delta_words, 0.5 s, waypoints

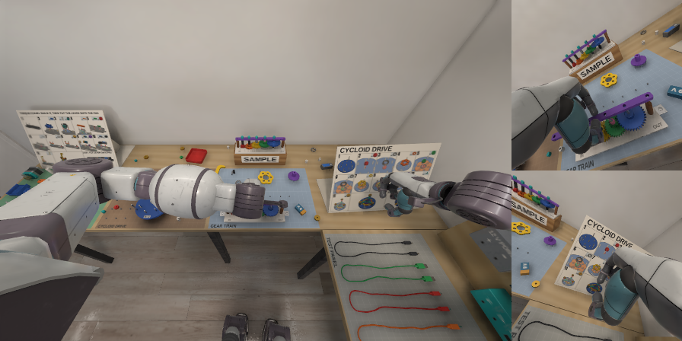R 425 498 281, 0 100 0, 14 0 99, 11, tips 24 36 133, 26 80 135, 9 54 93. L -9 616 346, 0 100 0, 9 0 -100, 1, tips 24 -42 133, 28 -72 135, 9 -56 78. Base. Head 9 50. Camera 710, 0 76 64, 100 0 0

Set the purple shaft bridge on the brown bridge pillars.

R right 0 open 1t500500500i500500500m500500500 L left 1 down 17 away 1 tipaway 1 ccw 1 tipright 3 close 1t501492497i501508495m500500501 B500500500
